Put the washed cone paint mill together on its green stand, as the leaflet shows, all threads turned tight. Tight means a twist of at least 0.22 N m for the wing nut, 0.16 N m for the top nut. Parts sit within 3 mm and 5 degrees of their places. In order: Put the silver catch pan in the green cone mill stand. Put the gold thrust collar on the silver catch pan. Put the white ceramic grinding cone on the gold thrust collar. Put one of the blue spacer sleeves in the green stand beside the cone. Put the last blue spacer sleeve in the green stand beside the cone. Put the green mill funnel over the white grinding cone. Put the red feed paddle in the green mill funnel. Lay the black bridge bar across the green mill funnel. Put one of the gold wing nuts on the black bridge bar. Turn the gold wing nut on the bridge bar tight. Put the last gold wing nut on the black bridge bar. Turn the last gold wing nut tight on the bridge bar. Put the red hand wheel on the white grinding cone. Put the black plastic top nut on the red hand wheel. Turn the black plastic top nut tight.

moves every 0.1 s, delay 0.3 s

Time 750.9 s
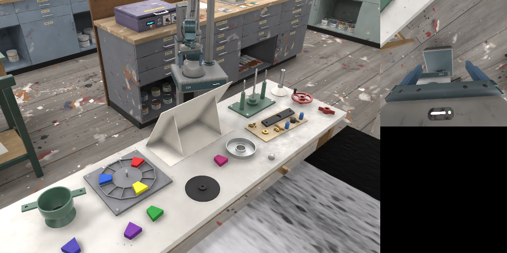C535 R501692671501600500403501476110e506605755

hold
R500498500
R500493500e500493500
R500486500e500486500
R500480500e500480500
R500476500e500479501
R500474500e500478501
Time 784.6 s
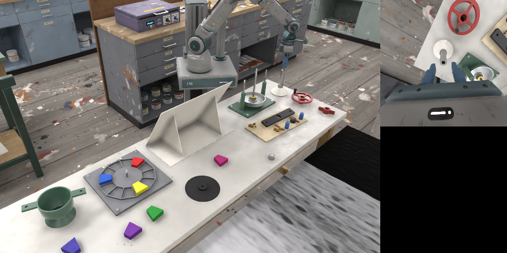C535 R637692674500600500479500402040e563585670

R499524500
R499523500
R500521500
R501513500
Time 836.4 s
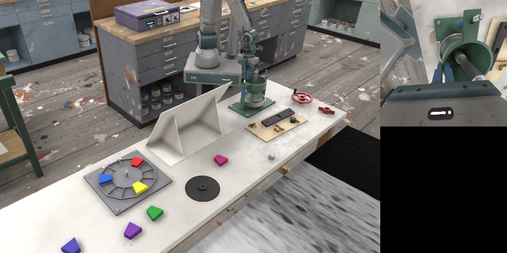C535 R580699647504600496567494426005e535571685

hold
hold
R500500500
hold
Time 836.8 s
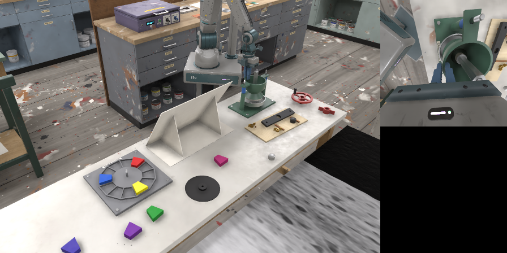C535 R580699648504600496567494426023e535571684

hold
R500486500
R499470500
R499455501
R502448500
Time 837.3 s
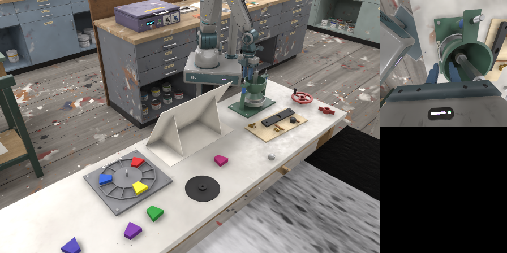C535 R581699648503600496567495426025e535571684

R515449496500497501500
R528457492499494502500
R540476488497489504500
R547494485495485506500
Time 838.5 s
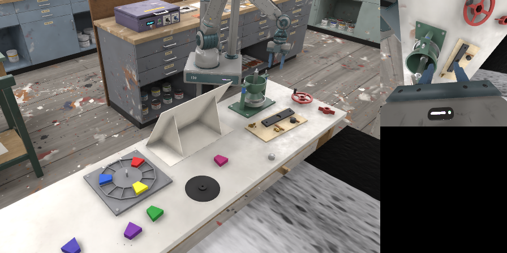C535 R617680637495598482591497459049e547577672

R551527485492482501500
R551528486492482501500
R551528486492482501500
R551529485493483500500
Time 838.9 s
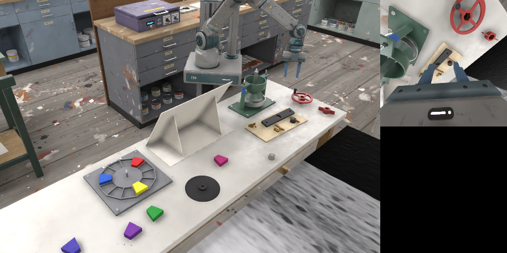C535 R638691631497596472599499483049e565590661

R550530486493483499500
R549530486493482499500
R550531487493482499500
R549530487493483498500
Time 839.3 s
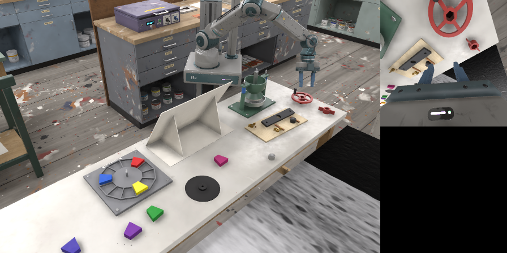C535 R659702625503592462600500508049e581604657

R542527489494487498500
R532521491496491498500
R522514495498495499500
R513509497499497499500
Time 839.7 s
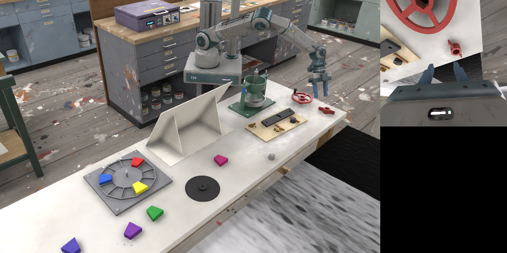C535 R680715620515589456595500532049e594621656

R506504498
hold
hold
hold
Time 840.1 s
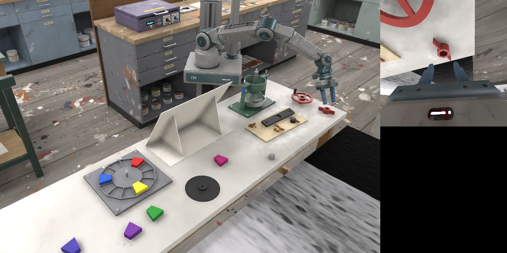C535 R690722618520587454592500540049e600632657

hold
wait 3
R500512500501501500500
R499524500501502500500
R499529500
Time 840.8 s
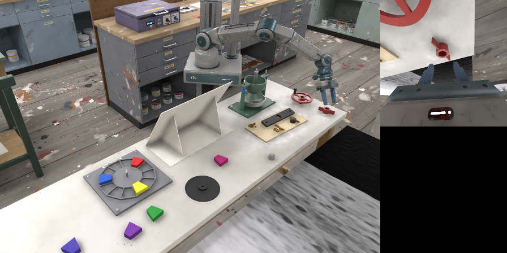C535 R690723617520587454591500540049e600633657

R500523501
R500513501500500499500
R500505500
hold
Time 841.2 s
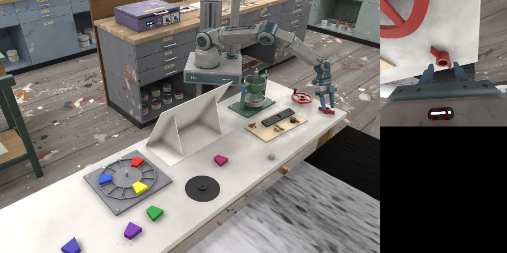C535 R690730617519587455592500539049e602637657

R499499500500500500460
R500500500500500500460
R500500500500500500460
R499500500500500500490
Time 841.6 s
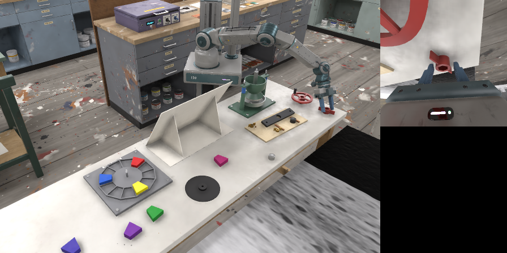C535 R690734617520587455592499539049e603639657

R499500500500500500490
R499500500500500500490
R500500500
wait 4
R497484501e494490495
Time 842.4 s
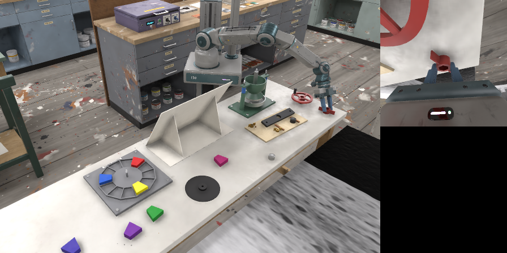C535 R690734617520587455592499539031e603639657

R492469501500501500500e488476496
R479460503500506500500
R467463505501512500500
R462467505501517500500
R461471505500519500500
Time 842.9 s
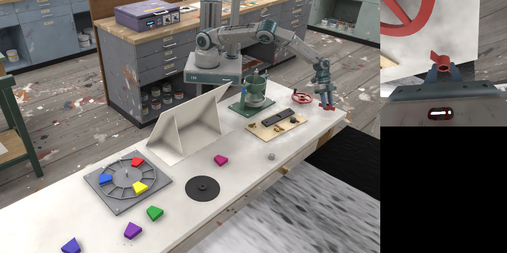C535 R688726618520587454593499538031e600635656

R461473506500520501500
R462474506500520501500
R461475506500521500500
R461476506500521500500
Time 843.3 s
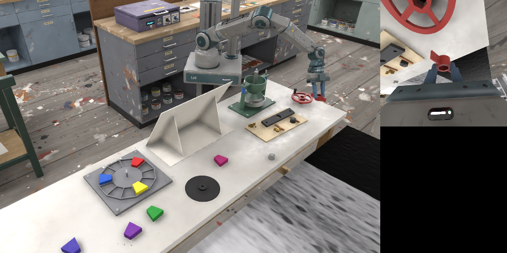C535 R673713620509587451599499515031e593618658

R461475507500520500500
R462476507501520501500
R462477507501520501500
R462478507500521500500
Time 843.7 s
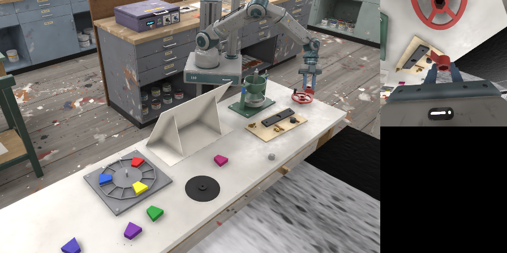C535 R657702622494587451599499486031e586606662

R462478508500521500500
R462478508500520500500
R462479508500520501500
R462480508500520501500
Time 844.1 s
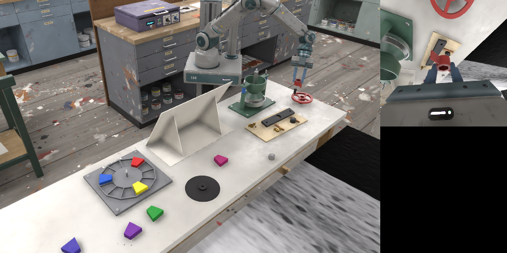C535 R641693625481587455591499459031e579597665

R463480508501520500500
R463481508501520500500
R462481508500521500500
R463482509500521500500
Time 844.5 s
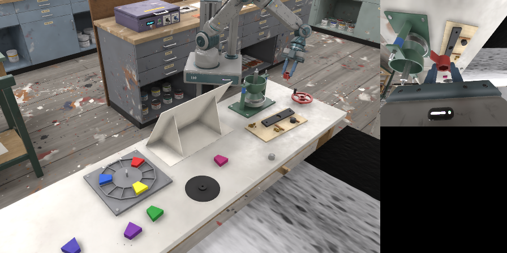C535 R626684628468587462576499435031e571589669

R463482509500520500500
R463482508500520501500
R463484508500520501500
R464487509501519500500
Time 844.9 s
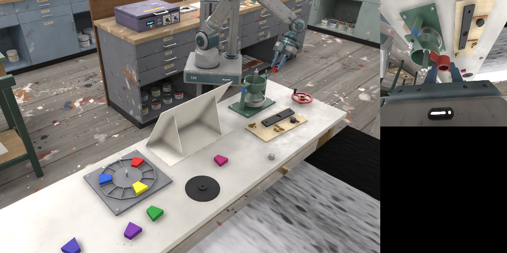C535 R610676632459587473554499416031e563583673

R468495508501516500500
R473503507500512500500
R481507504500507501500
R487505503
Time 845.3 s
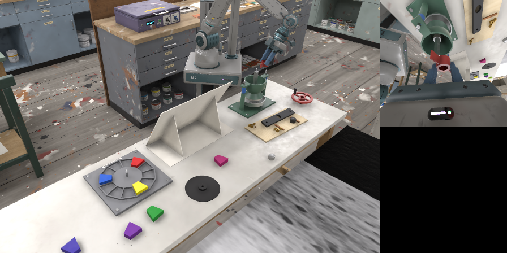C535 R595670635453587485529500404031e554578678

R493502501
hold
hold
R500500500
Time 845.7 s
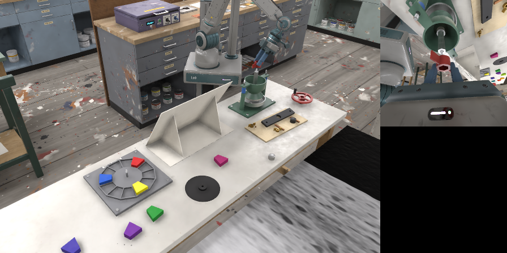C535 R588672637451586490521500402031e551576680

hold
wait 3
R500507500
R501513501
R501516501
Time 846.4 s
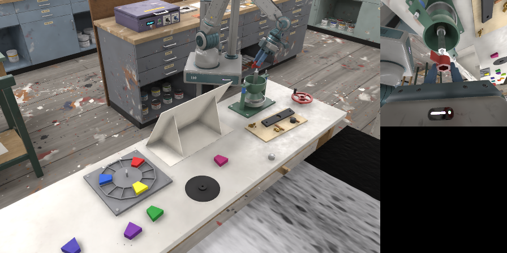C535 R588672637451586489521500402031e550576680

R501513501
R500508501
hold
R500500500
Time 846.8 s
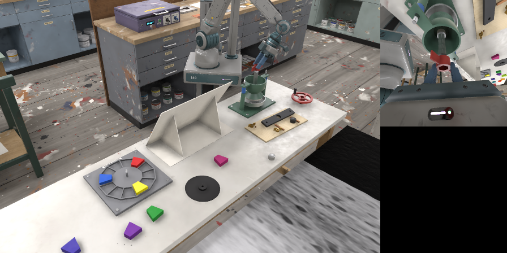C535 R588678637451586490521500402031e552577678

hold
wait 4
R499502500
R499505500
R499506500
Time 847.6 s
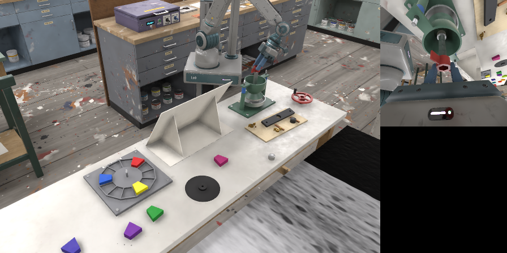C535 R588679637451586490521500402031e553577677

R500506500
hold
hold
hold
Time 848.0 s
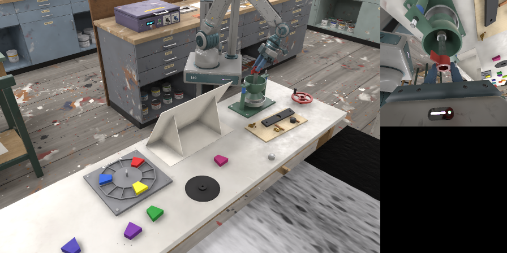C535 R588681637451587490521500402031e553578677

R500513500
R500527500
R500534499
R500533500
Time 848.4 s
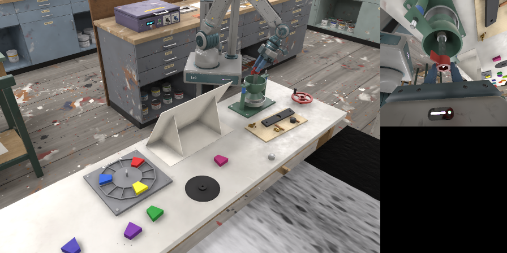C535 R588682637451587489521500402031e554578676

R500530500
R500528500
R500521500
R500513500
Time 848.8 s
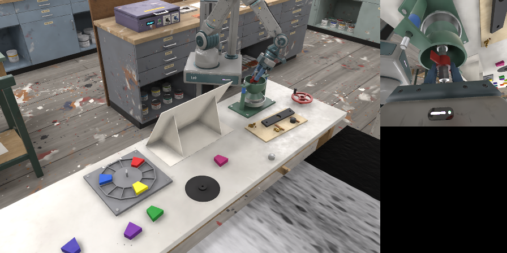C535 R588695637451586490521500402031e559582671

R500506500
hold
hold
R500501499500500500518
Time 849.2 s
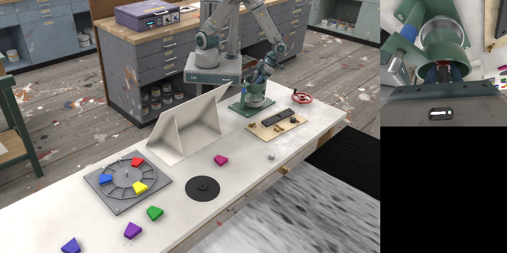C535 R588703637451586490521500402031e563586667

hold
hold
hold
hold
hold
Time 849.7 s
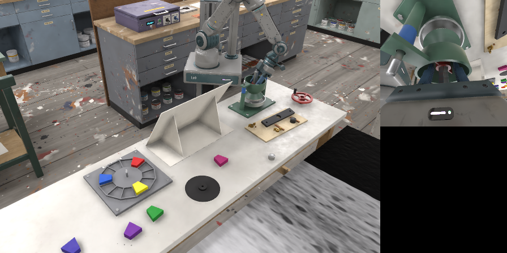C535 R588703637451586490521500402049e563586666

R500486501
R499471501
R499457501
R500449500
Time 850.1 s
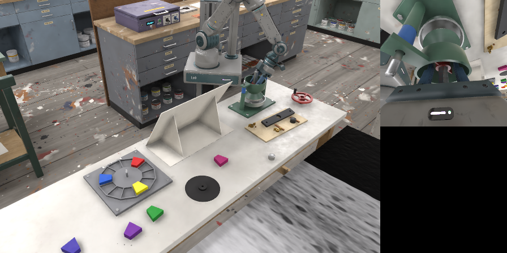C535 R588703637451586490521500402049e563586666

R502445497500500500500
R505448492501499499500
R513461481503496497500
R521478472506493494507
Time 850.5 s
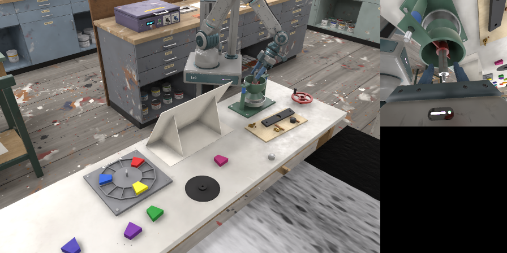C535 R588687637451587490521500402049e556580674

R525501468509490491500
R525519467510489490500
R524533469510490490500
R524541471510490490500
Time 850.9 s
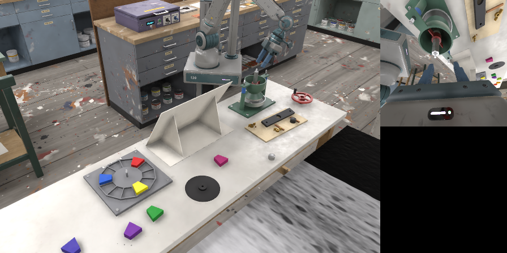C535 R593671630456589491526503404056e552577676

R522546473510491491500
R520548475510492491500
R519550477509493492500
R517551480509493492500
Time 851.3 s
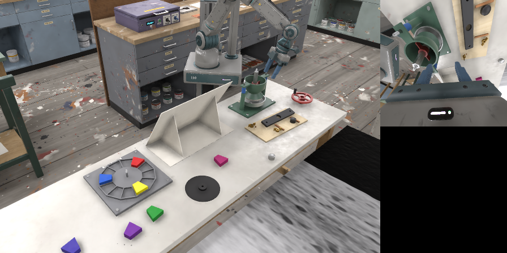C535 R603682617470595499541512410056e556586662

R516551481509494493500
R516550481508495494500
R513543484505497495500
R510534488503498497500
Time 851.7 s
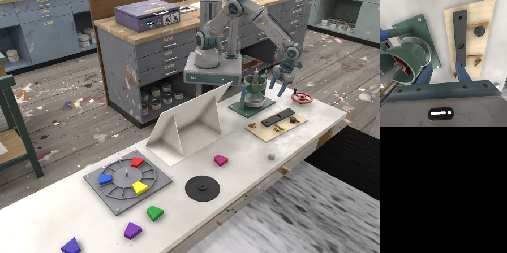C535 R611702608480598510552519417056e560600645

R506522491
R505515494
R502507497
hold
